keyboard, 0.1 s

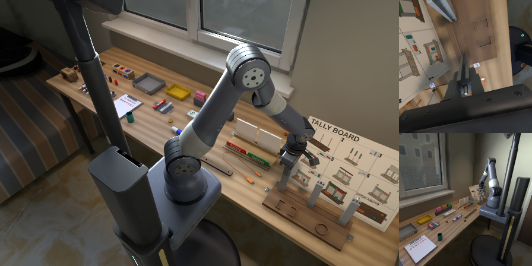R 316 862 642, 0 100 0, -62 0 -78, 19. Base. Camera 1792, -3 71 71, 100 4 0

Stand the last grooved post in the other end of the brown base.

> f3 x19
